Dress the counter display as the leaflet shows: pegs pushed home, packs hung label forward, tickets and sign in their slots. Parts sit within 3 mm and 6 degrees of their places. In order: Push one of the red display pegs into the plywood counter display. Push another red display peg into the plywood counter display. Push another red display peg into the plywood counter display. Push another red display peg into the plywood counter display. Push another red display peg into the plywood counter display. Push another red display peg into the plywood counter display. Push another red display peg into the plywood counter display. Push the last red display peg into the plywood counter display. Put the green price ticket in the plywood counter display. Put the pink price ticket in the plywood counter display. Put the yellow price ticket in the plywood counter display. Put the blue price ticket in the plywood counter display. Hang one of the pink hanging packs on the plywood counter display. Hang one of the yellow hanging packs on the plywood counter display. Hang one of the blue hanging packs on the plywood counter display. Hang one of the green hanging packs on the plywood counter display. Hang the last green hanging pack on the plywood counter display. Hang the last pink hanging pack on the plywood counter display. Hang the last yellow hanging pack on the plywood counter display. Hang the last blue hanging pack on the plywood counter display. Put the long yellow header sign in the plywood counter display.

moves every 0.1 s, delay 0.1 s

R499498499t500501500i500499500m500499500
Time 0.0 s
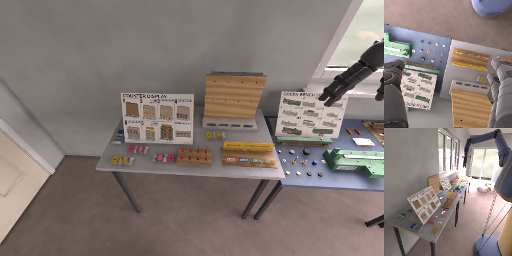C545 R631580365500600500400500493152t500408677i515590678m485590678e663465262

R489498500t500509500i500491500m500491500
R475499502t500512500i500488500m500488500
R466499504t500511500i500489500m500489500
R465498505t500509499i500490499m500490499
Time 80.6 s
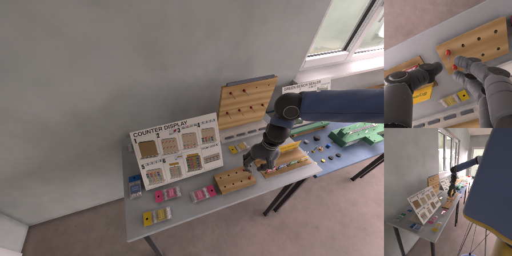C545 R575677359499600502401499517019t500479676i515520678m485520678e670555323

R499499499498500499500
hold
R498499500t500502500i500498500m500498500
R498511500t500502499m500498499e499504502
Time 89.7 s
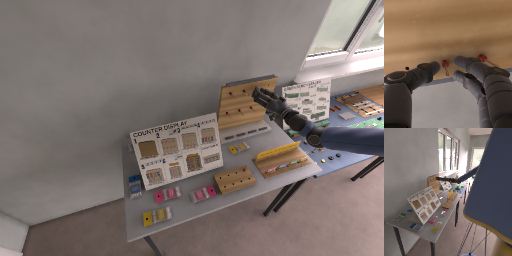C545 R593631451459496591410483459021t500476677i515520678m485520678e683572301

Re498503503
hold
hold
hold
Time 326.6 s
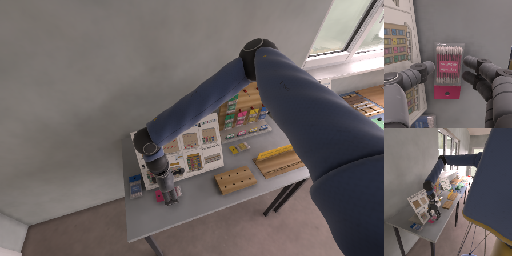C545 R478695343511599505521503402051t500464676i515537678m485539678e553556378

R548470525510522508500m500496499e567475496
R551474528509520507500e573478492
R553477529508518506500e577483487
R551475530507516506500e577482482
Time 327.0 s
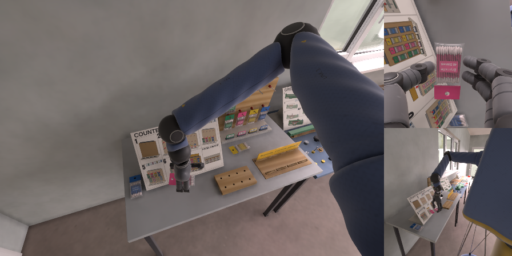C545 R500681355503598519485519403050t500464676i515536678m485538678e587543375

R550477529507515507500e580486476
R548477529507515507500e580489471
R548477529506515507500e578492466
R546478529506515508500e574494462
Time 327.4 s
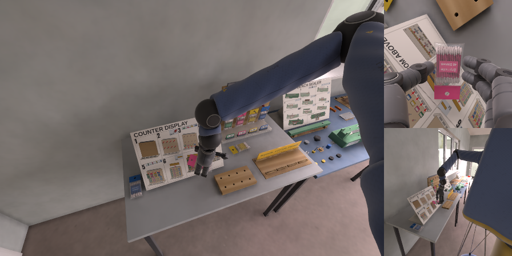C545 R522671369498596528461525411050t500464676i515536678m485538678e620537363

R545478529506515508500
R545478529506514508500
R545477530506514508500
R545478531505514509500e562505447
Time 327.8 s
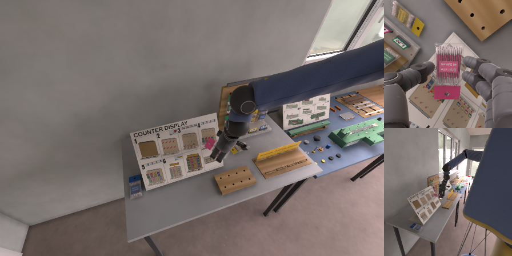C545 R542662382493593537440526424050t500464676i515536678m485538678e649537344

R547479532505513509500e557506445
R549479534505513510500e554509442
R549479536505513510500e548511443
R549480537505513511500e541514446
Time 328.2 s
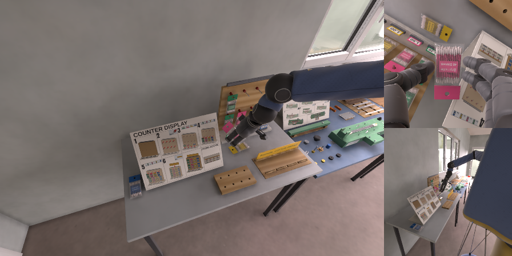C545 R563653397488589545422520440050t500464676i515536678m485538678e670539321

R545482537505514512500e533514453
R540483537505515513500
R528487532505514513500
R515492525505513512500
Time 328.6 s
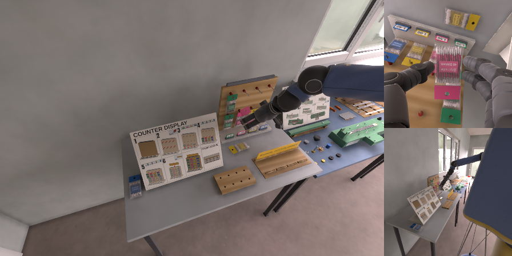C545 R582645414483583554409508459050t500464676i515536678m485538678e681544305

R504496517503509508500
R499498509
R497498503501500501500
hold
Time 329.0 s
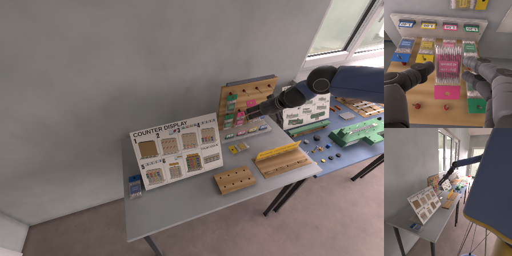C545 R584644421481579558405500469050t500464676i515536678m485538678e681546304

R498498498501500500500
hold
R498499499
R497500502507500503500
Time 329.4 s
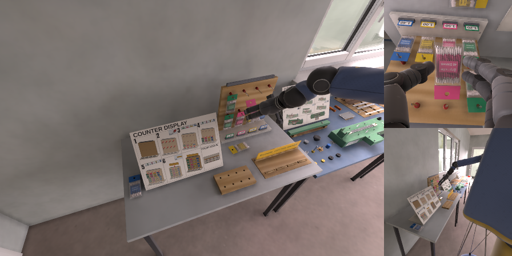C545 R584644421481579559405500469050t500464676i515536678m485538678e681546304

R494500507516500507500
R495501507521499509500
R496500507522499509500
R496500508521500509500e508520483
